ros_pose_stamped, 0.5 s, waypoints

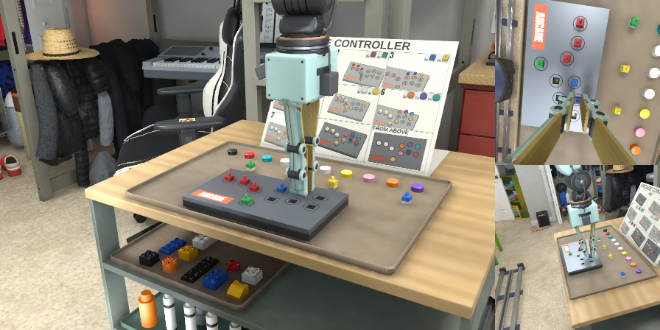R 789 106 54, 0 0 -100, 100 -1 0, 13. Camera 35 -286 418, 77 53 -36, 55 -83 -4
pose: {position: {x: 0.7890, y: 0.1064, z: 0.0540}, orientation: {x: -0.711, y: -0.704, z: 0.001, w: 0.000}}
gripper: {position: 0.0134}

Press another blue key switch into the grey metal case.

pose: {position: {x: 0.7890, y: 0.1063, z: 0.0540}, orientation: {x: -0.711, y: -0.704, z: 0.000, w: 0.000}}
gripper: {position: 0.0285}
